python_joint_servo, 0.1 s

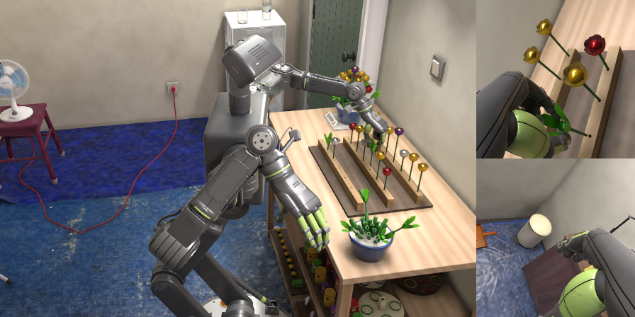R joints 91 113 -32 129 -82 112 -132, 200 -459 434, -1 -1 -100, 82 -57 0, 96, tips 15 -12 123, 21 106 124, 4 106 125, -13 107 122, -28 104 102. L joints 66 76 -70 96 92 -51 -13, 496 381 162, 0 0 -100, -87 49 1, 9, tips 15 -29 124, 16 -63 125, 6 -44 67, -10 -40 60, -21 -40 54. Torso joints 449. Base. Camera 157 -1307 1149, -9 84 -53, 99 10 -2
right.servo_j([1.594, 1.968, -0.566, 2.248, -1.427, 1.962, -2.309])
right.gripper.move(0.096)
right.move_thumb(0.015, -0.012, 0.123)
right.move_index(0.021, 0.106, 0.124)
right.move_middle(0.004, 0.106, 0.125)
right.move_ring(-0.013, 0.107, 0.122)
right.move_little(-0.028, 0.104, 0.102)
left.servo_j([1.147, 1.324, -1.219, 1.674, 1.599, -0.892, -0.231])
left.gripper.move(0.009)
left.move_thumb(0.015, -0.029, 0.124)
left.move_index(0.016, -0.063, 0.125)
left.move_middle(0.006, -0.044, 0.067)
left.move_ring(-0.010, -0.040, 0.060)
left.move_little(-0.021, -0.040, 0.054)
torso.move(0.449)
base.move(0.000, 0.000, 0.000)

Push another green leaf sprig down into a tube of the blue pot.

left.servo_j([1.241, 1.306, -1.154, 1.639, 1.651, -1.073, -0.198])
left.gripper.move(0.000)
left.move_thumb(0.016, -0.035, 0.123)
left.move_index(0.016, -0.058, 0.124)
left.move_middle(0.006, -0.044, 0.065)
left.move_ring(-0.010, -0.041, 0.059)
left.move_little(-0.021, -0.041, 0.053)
